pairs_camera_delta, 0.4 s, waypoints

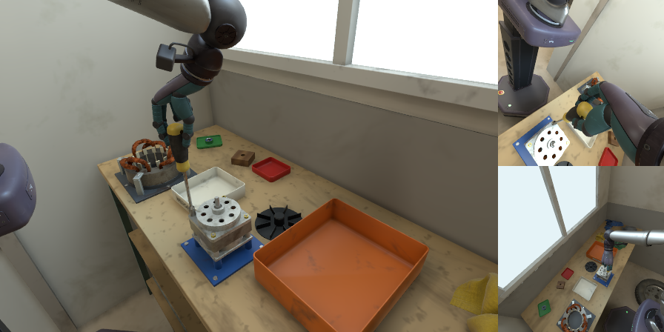R -142 -54 559, 3 87 49, -88 -20 42, 22, tips 15 28 124, 23 66 125, 6 65 125, -10 43 56, -22 42 51. Base. Camera 1360, -5 -86 -51

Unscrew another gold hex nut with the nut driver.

position x=+0 y=+0 z=+0 rotation rx=+0.3 ry=+0.0 rz=+0.0 grip=+3 thumb thumb_x=+0 thumb_y=-2 thumb_z=+0 index index_x=+0 index_y=+3 index_z=+0 middle middle_x=+0 middle_y=+2 middle_z=+0 ring ring_x=+0 ring_y=-1 ring_z=+0 little little_x=+0 little_y=+0 little_z=+1 | base forward=+0 left=-1 turn_left=+0.0
